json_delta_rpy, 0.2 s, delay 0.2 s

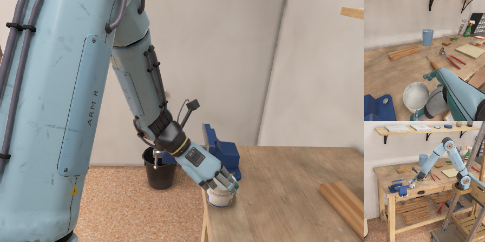R 643 -350 974, 35 -42 -84, -76 -64 0, 96, tips 15 -9 124, 23 101 126, 6 105 125, -10 40 66, -21 39 60. Camera 89 -224 1434, 88 -4 -46, -3 -100 4

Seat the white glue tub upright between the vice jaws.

{"arm": {"position": {"x": 2.3, "y": -2.4, "z": -5.7}, "rotation": {"roll": 0.0, "pitch": 0.2, "yaw": -0.1}, "grip": 0.77, "thumb": {"thumb_x": -0.2, "thumb_y": 1.1, "thumb_z": 0.1}, "index": {"index_x": 0.0, "index_y": 1.5, "index_z": 0.0}, "middle": {"middle_x": 0.0, "middle_y": -7.2, "middle_z": -0.2}}}
